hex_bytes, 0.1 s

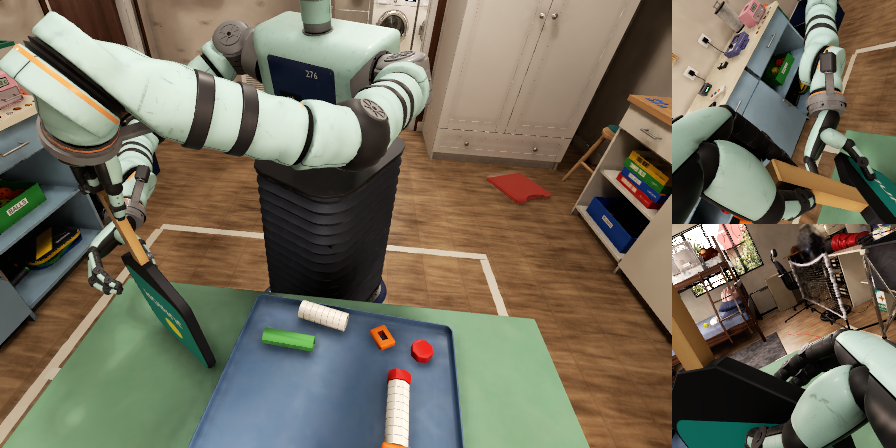R -296 413 380, 73 34 -59, -62 0 -78, 42, tips 13 12 105, 18 66 106, 3 67 105. L -269 267 357, 0 100 0, 80 0 -61, 8, tips 13 -23 104, 14 -50 106, 6 -38 52. Base. Camera 599, 3 62 79, 100 -5 0

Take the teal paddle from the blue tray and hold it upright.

8008008008008008007A2800800800800800800800800800800800800800800800FFF800800800800800800800800800800800800
